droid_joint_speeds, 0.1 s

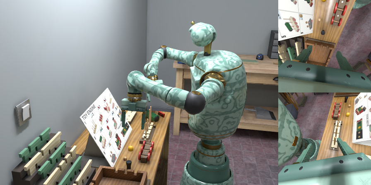R joints 103 46 -104 125 -77 49 -54, 352 -34 184, -19 68 -71, 97 26 -2, 80. L joints 109 70 -92 106 -141 128 -110, 455 423 232, 3 20 -98, -99 15 0, 80. Torso joints 314. Base. Camera 353 1619 843, 6 -93 -35, -100 -7 1

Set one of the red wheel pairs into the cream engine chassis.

[0.34, -0.97, -0.17, -0.29, -0.63, -0.20, 1.57, 0.27, -0.11, -0.01, 0.00, -0.01, 0.02, -0.10, 0.07, 0.27, 0.029, 0.000, 0.000, 0.00]
